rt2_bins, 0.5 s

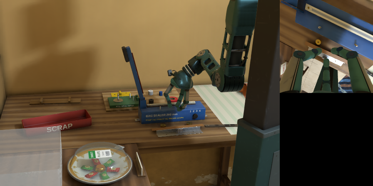R 413 -1 100, 6 20 -98, -44 -87 -20, 31, tips 0 -24 152, 21 12 152, -21 12 153. Base. Camera -856 953 834, 79 -48 -39, -51 -86 1

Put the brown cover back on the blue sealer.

0 85 142 111 100 140 68 200 128 128 128 128 128 128 128 128 128 128 128 128
